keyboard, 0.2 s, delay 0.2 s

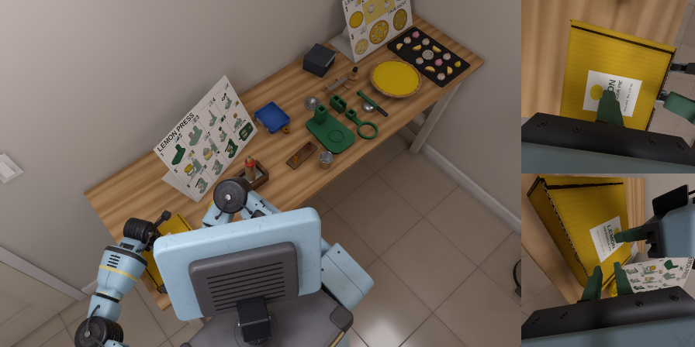R -273 1321 408, -35 64 68, -41 -76 50, 22. L -348 1347 463, 16 98 12, 63 -1 -78, 0. Base. Camera 1451, -1 87 49, 100 1 0

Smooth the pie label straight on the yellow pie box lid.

R> d28 r22 w29 k7 q2 l3 z8 L> f1
